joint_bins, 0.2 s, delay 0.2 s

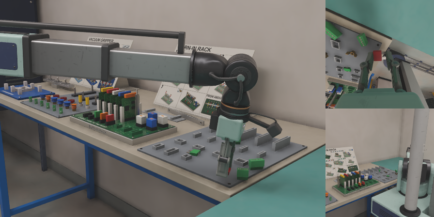R joints 55 87 158 159 6 -93 10, 506 -598 47, 3 15 -99, -90 -42 -9, 33. Torso joints 679. Base. Camera -149 -1077 390, 67 70 -25, 73 -69 0

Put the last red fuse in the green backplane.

121 128 118 118 126 138 65 62 128 128 128 128
